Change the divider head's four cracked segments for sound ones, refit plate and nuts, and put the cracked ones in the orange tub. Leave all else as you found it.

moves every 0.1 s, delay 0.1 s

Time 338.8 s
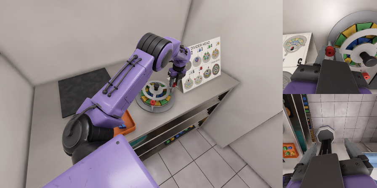C548 R591566253500600500561500421094e591530171 L553639397500600501403500475031e508547336 E552548

L499500500499500500509
hold
L500500500500500500500
L500500500500488500500
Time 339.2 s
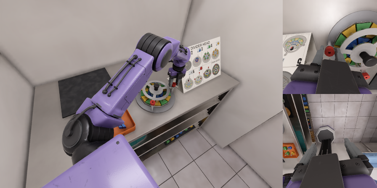C548 R591566253500600500561500421094e591530171 L553639397500600500403500475040e508547336 E552548

L500500500500466500500
L500500500500445500500
L500500500500434500500e514502489
L500500500500430500500
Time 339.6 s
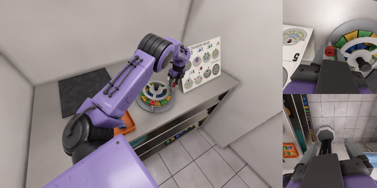C548 R591566253500600500561500421094e591530171 L553639397500600500421500439040e510547334 E552548

L500499500500429500500
L500500499500429500500
L500500500500429500500
L500500500500429500500
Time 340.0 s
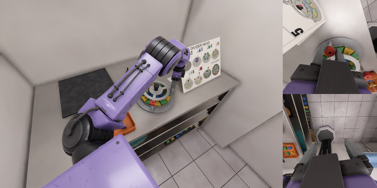C548 R591567253500600500561500421094e591530171 L553639397500600500491500400040e514549331 E552548

L500499500500429500500e510506493
L500499500500429500500
L500500500500430500500
L500500500500430500500
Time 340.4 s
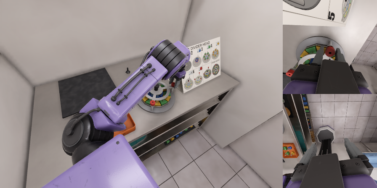C548 R591566253500600500561500421094e591530171 L553639397500600500559500419040e516550329 E552548

L500500500500430500500e508507494
L500500500500429500500
L500500500500429500500
L500500500500429499500
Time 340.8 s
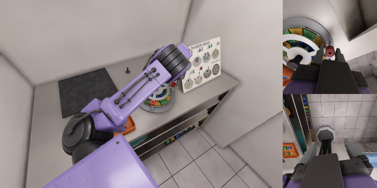C548 R591566253500600500561500421094e591530171 L553639397499600500600501498040e519552327 E552548

L500500500500429499500e506505495
L500500500500429499500
L500500499500429500500
L500500500500429500500
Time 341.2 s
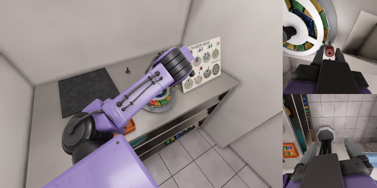C548 R591566253500600500561500421094e591530171 L553639397500600500569500572040e521554325 E552548

L500500500500429500500e505505496
L500500500500442500500
L500500500500463500500
hold
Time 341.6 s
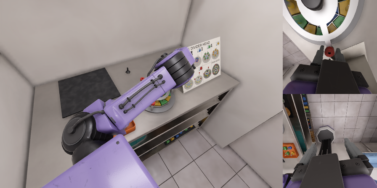C548 R591566253500600500561500421094e591530171 L553639397500600500500500600040e522555324 E552548

hold
hold
hold
L500500500500500500461
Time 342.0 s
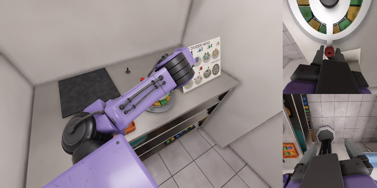C548 R591566253500600500561500421094e591530171 L553639397500600500492500600040e522555324 E552548

hold
hold
hold
L500500501500513500500
L500500501500535500500
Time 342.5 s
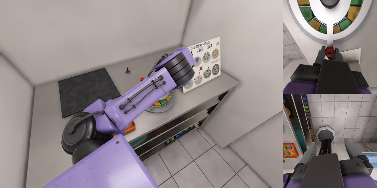C548 R591566253500600500561500421094e591530171 L553639397500600500494500600031e522555325 E552548

L500500501500555500500e497497502
L500500501500566500500
L500500501500570500500
L500500500500571500500e496495502
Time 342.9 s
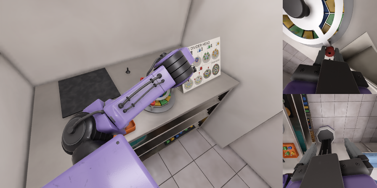C548 R591566253500600500561500421094e591530171 L553639397500600500550500586031e522554325 E552548

L500500500500571500500
L500500500500571500500
L500500500500571500500
L499500500500571500500e495496504
